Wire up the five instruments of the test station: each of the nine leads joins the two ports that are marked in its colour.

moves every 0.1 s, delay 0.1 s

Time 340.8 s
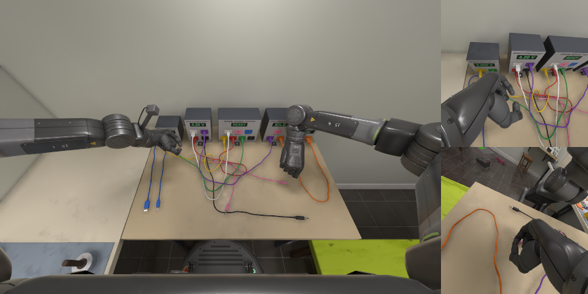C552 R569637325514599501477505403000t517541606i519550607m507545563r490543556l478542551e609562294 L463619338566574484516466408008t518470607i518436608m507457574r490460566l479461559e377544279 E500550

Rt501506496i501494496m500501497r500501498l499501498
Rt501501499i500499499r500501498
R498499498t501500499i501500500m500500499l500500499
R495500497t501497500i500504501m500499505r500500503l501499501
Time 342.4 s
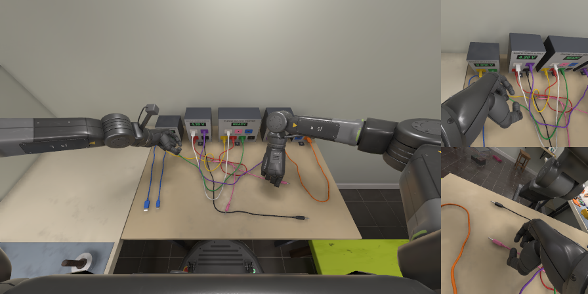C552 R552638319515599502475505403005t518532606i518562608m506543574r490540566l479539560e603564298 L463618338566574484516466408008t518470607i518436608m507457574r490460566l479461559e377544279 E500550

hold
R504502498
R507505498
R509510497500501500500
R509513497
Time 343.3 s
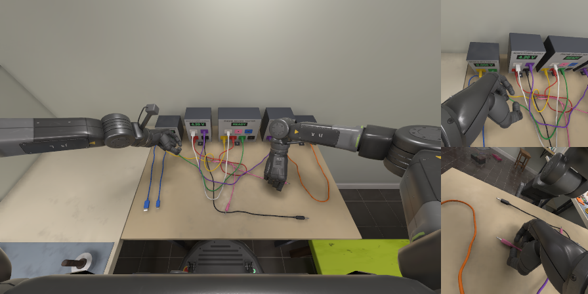C552 R556646318515599501475505403005t518532606i518562608m506543574r490540566l479539560e604567296 L463618338566574484516466408008t518470607i518436608m507457574r490460566l479461559e377544279 E500550

hold
hold
hold
Rt500504500i500495500
hold
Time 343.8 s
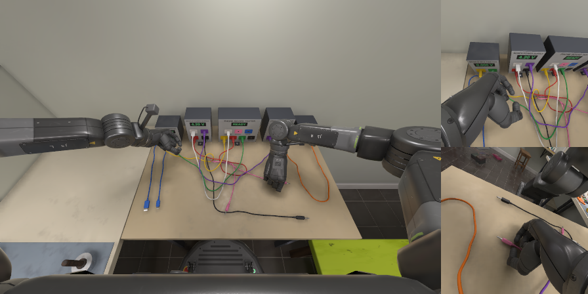C552 R556647318515599502475505403004t518533606i518561608m506543574r490540566l479539560e604568297 L463618338566574484516466408008t518470607i518436608m507457574r490460566l479461559e377544279 E500550

Ri501495500
R500499499t500502500i501495500
Ri501495500
Rt500502500i500495499
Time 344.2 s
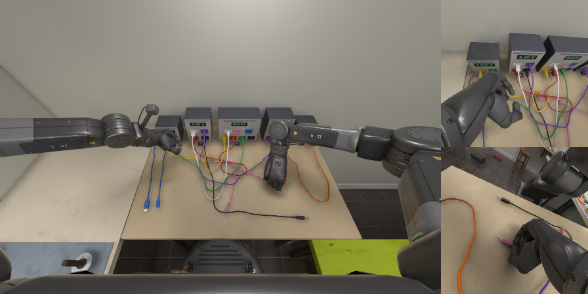C552 R556647318515599502475505403000t518537606i519555608m506543574r490540566l479539560e604568297 L463618338566574484516466408008t518470607i518436608m507457574r490460566l479461559e377544279 E500550

Rt500502500
Rt500501499i500497498
Rt500503498i501495498m500500498r500501498l500500498
Rm500500497
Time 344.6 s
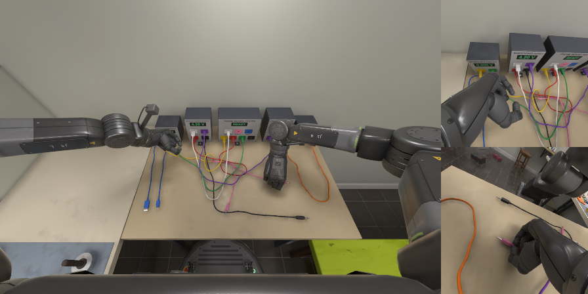C552 R556647318515599502475505403000t517537606i519553608m506543574r490540565l479539559e604568297 L463618338566574484516466408008t518470607i518436608m507457574r490460566l479461559e377544279 E500550

Rr500501498l500500498
Ri501496498m500500498r500500498l500500498
Rt501504498
hold
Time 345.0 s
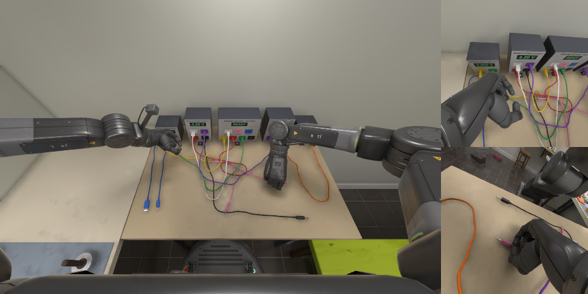C552 R556647318515599502475505403000t518537606i520552608m506543570r490541563l479539557e604568297 L463618338566574484516466408008t518470607i518436608m507457574r490460566l479461559e377544279 E500550

R500498499
R500495499t500505498i500495497m500500499r500500499
R501490499t501506497i501494496r500501499l500501499
R501485499m500500498r500501499
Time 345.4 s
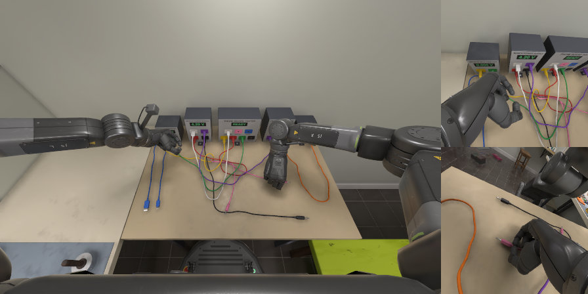C552 R556645318515599502475505403000t518537606i519552608m506543570r490541562l478540556e604567296 L463618338566574484516466408008t518470607i518436608m507457574r490460566l479461559e377544279 E500550

R500483499t501507497r500501499
R500485500i500493496r500500499l501500499
R501490499t500508496m500501499r500500499
R501496499i502492495m500501498r500500498l500500498
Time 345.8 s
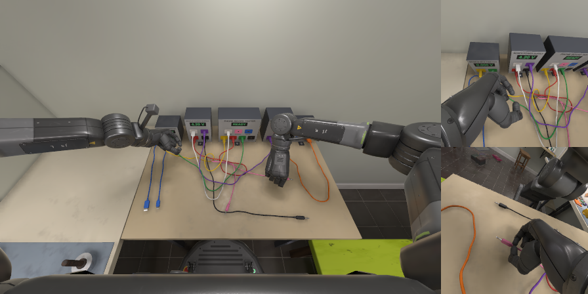C552 R556639318515599502475506403000t517537606i519552608m506544568r490541561l479540555e605564296 L463618338566574484516466408008t518470607i518436608m507457574r490460566l479461559e377544279 E500550

Rt501509495i502491495m500501498r500501498l500501498
Rt501510495i502491494m500500497r500501498
R500499499t501511494i502490494m500500497r500501498l500501498
R502499499
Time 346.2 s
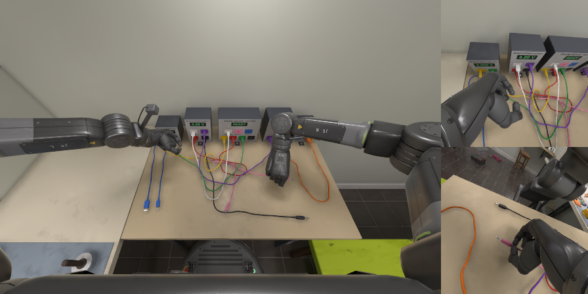C552 R556639318515599502475505403000t517537607i519552608m506544564r490542558l478541553e605564296 L463618338566574484516466408008t518470607i518436608m507457574r490460566l479461559e377544279 E500550

R505499500500499500500r499501498
R511499502500498499500
R517499504500497499500
R521498505500495499500
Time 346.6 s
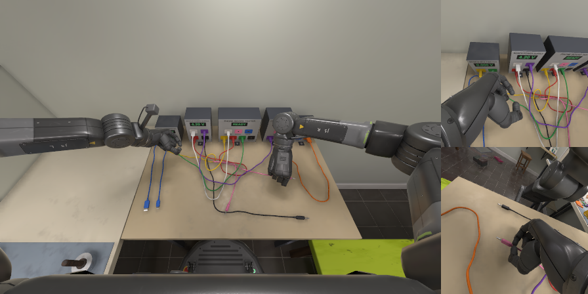C552 R560639319516599502477505403000t518537607i520552608m506544564r490543556l478542551e606564295 L463618338566574484516466408008t518470607i518436608m507457574r490460566l479461559e377544279 E500550

R524497506500494498500
R523496508500493498500
R523496509500493498500
R522495510500492498500
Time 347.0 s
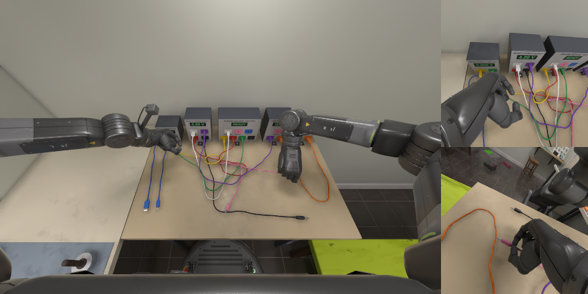C552 R569638322518598503486506401000t518537607i520552608m506544564r489543556l478542551e608563294 L463618338566574484516466408008t518470607i518436608m507457574r490460566l479461559e377544279 E500550

R521494511500492498500
R520494511500492498500e498492503
R520494511500492498500
R516495509500493498500
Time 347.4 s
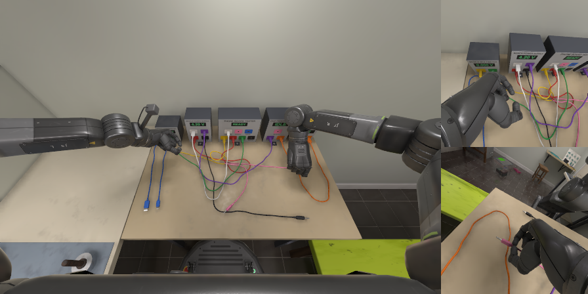C552 R577636327520598505497505400000t518537607i520552608m506544564r489543556l478542551e608561294 L463618338566574484516466408008t518470607i518436608m507457574r490460566l479461559e377544279 E500550

R511496506500495499500
R506497503
R503498500
hold
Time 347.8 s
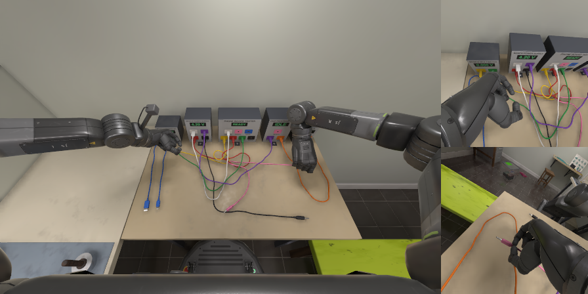C552 R582635330520598506503505400000t518537607i520552608m506544564r489543556l478542551e608559295 L463618338566574484516466408008t518470607i518436608m507457574r490460566l479461559e377544279 E500550

hold
hold
R500499500500497500500
R498498500500494500500
R496497501500489501500
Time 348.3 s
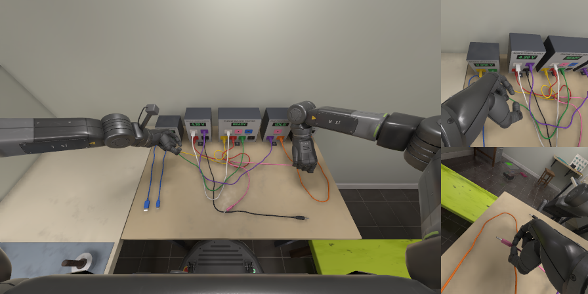C552 R581635330520598506506505400000t518537607i520552608m506544564r489543556l478542551e607559295 L463618338566574484516466408008t518470607i518436608m507457574r490460566l479461559e377544279 E500550

R494496502500485502500
R493495503500483502500
R493495503500482502500
R493495503500482502500
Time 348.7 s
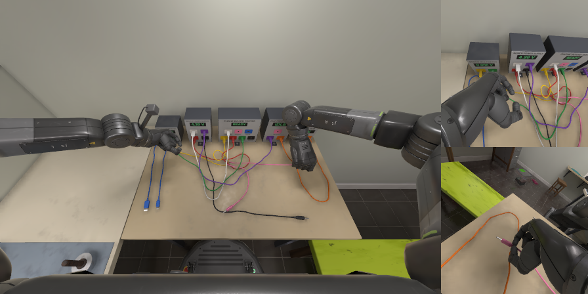C552 R579634331516598510527506404000t518537607i520552608m506544564r489543556l478542551e606558296 L463618338566574484516466408008t518470607i518436608m507457574r490460566l479461559e377544279 E500550

R493496503499482502500
R493496503499482502500
R494496503499482502500
R494495503499481502500
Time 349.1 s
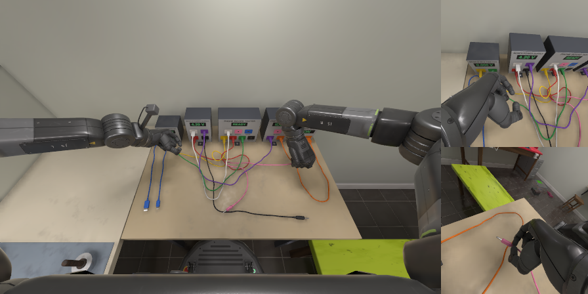C552 R575633333510599513551506414000t518537607i520552608m506544564r489543556l478542551e604556298 L463618338566574484516466408008t518470607i518436608m507457574r490460566l479461559e377544279 E500550

R493495503499481501500
R492495503499482501500
R493495504499482502500
R493495504499482502500
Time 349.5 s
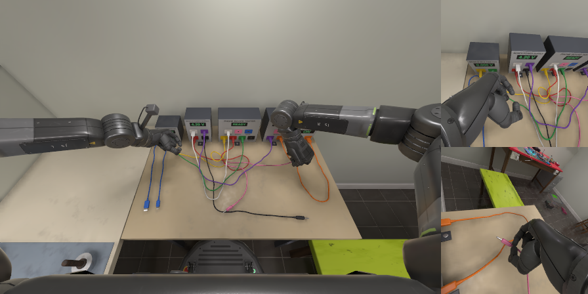C552 R572631335505599513572506431000t518537607i520552608m506544564r489543556l478542551e603554299 L463618338566574484516466408008t518470607i518436608m507457574r490460566l479461559e377544279 E500550

R493496503499482501500
R493496504499481501500
R493496504499481501500
R493495504499482501500
